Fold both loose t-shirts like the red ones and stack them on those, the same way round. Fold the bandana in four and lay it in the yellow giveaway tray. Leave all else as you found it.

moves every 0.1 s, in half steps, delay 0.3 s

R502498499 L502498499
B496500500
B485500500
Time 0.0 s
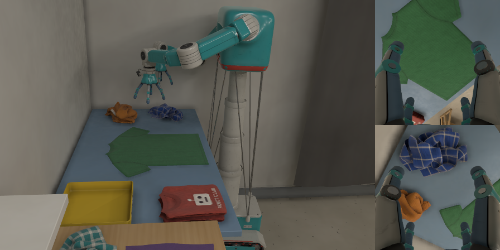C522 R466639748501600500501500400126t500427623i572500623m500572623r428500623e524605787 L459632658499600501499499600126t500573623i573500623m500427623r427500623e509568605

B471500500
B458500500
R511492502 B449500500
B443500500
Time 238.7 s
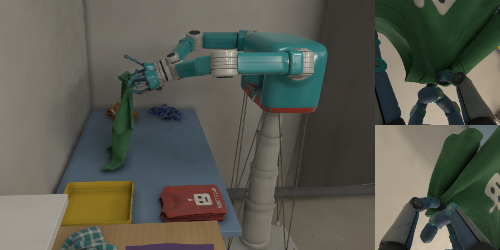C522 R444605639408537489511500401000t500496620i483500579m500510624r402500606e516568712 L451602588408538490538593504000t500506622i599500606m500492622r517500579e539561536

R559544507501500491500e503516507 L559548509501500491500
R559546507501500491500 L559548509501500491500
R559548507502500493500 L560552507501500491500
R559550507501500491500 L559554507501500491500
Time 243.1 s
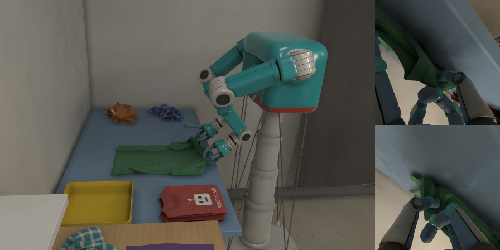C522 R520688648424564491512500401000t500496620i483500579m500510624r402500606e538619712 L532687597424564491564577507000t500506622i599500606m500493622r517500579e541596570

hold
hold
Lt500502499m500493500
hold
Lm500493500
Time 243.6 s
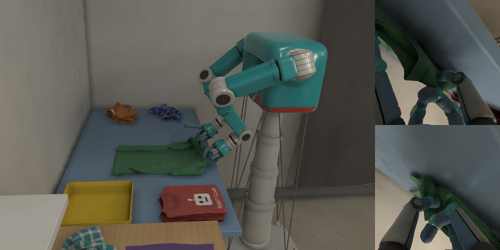C522 R520688648424564491512500401000t500496620i483500579m500510624r402500606e538619712 L532687597424564491564577507000t500506622i599500606m500493622r517500579e541596570

Lt500500499m500492500
Lt500500499m500491500
Lm500491501
Lm500489502
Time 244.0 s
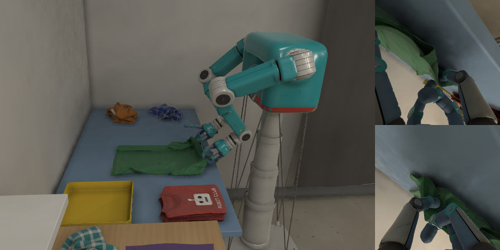C522 R520688648424564491512500401000t500496620i483500579m500510624r402500606e538619712 L532687597424564491564577507009t500508620i599500606m500486621r517500579e541596570

Lm500489501
Lm500491501
hold
hold
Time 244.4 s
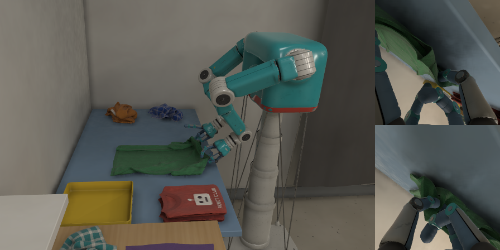C522 R520688648424564491512500401000t500496620i483500579m500510624r402500606e538619712 L532687597424564491564577507021t500508620i599500606m500474623r517500579e541596570

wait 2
Rt500494501m500507500
Rt500488502
Rt500488502m500507500
Rt500488501m500507499
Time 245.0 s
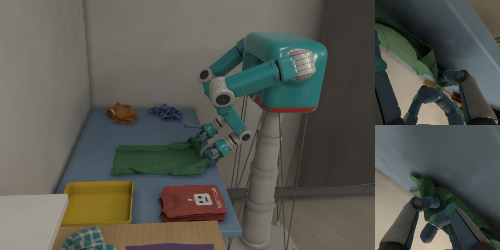C522 R520688648424564491512500401000t500496620i483500579m500510624r402500606e538619712 L532687597424564491564577507026t500508620i599500606m500469623r517500579e541596570

Rt500488500m500507499
Rt500489500m500508500
Rt500495499m500510501
Rm500509501
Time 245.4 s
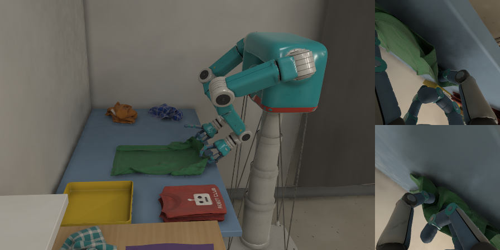C522 R520688648424564491512500401022t500482622i483500579m500518623r402500606e538619712 L532687597424564491564577507026t500508620i599500606m500469623r517500579e541596570

Rt500499500
Rt500495502m500503500
hold
hold
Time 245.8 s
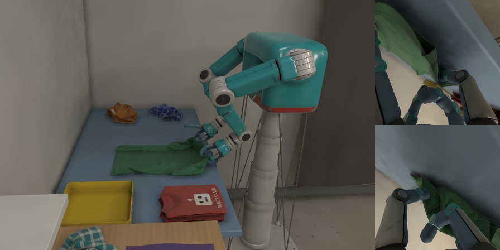C522 R520688648424564491512500401038t500475621i483500579m500527623r402500606e538619712 L532687597424564491564577507026t500508620i599500606m500469623r517500579e541596570

R507498502 L506498500
R513498501499500498500 L513498501
R518498502 L518498502
R519498504501502497500 L520498501501500497500
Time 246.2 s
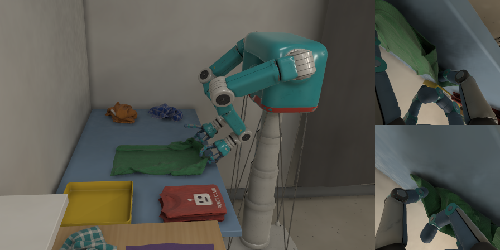C522 R520688648424564491512500401046t500470623i483500579m500530623r402500606e538619712 L532687597424564491564577507026t500508620i599500606m500469623r517500579e541596570

R519498504500502496500e499500498 L520498501502500495500
R519496504500500494500 L518498502502500493500
R519496504501500491500 L518498502501500491500
R517496504501500491500 L515496501501500491500
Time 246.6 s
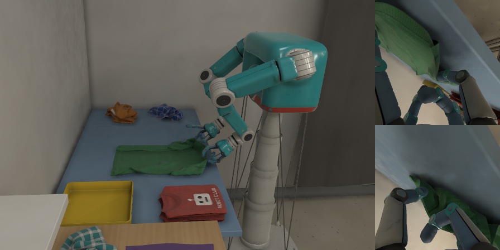C522 R524688648425566492511500401046t500470623i483500579m500530623r402500606e538620712 L536687597425565491565576507026t500508620i599500606m500469623r517500579e542597570

R516490507501500487500 L514490497502498489500
R516482509502500482500 L514484492504498483500
R513470510503500480500 L513474489507496478500
R511462513503500475500 L511466483508494476500
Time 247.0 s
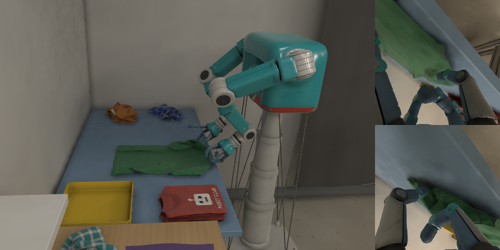C522 R527688649429569492511500401046t500470623i483500579m500530623r402500606e538619713 L539687597429569492569572508026t500508620i599500606m500469623r517500579e541596570

R508460516504500473500 L510464477508492476500
R503460518502500473500 L507464474509490473500
R496462523503500475500 L504466471509488473500
R491466527503500475500 L500468466510486475500
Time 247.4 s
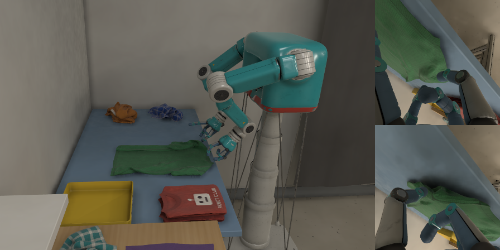C522 R531682652443582493511500401046t500470623i483500579m500530623r402500606e534613719 L542682594442581494580558514026t500508620i599500606m500469623r517500579e537585561

R483468534503500475500e481444540 L494468457510484477500e505446425
R477468541503498475500 L489468451510480477500e518458403
R471470548503498475500 L487470445510478477500e531466387
R468472551502500478500 L486472441511476479500e534460401
